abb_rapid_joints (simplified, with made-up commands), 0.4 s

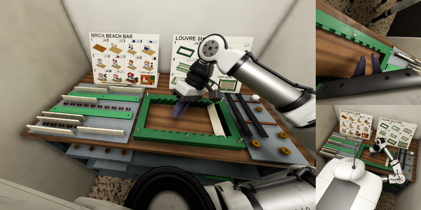R joints 74 103 -61 124 141 -100 16, 513 4 932, -29 28 -92, -66 64 40, 18. Torso joints 448. Base. Camera 249 18 1241, 68 16 -72, 22 -97 0
MoveAbsJ [74.4,102.8,-61.1,123.9,141.3,-100.1,15.8], v10, fine, tool0;
g_MoveTo 17.9;
Set_torso [447.8];
Set_base [0.0,0.0,0.0];

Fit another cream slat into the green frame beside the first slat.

MoveAbsJ [54.1,110.3,-57.9,130.1,139.1,-95.3,17.2], v300, fine, tool0;
Set_base [0.1,0.0,0.0];
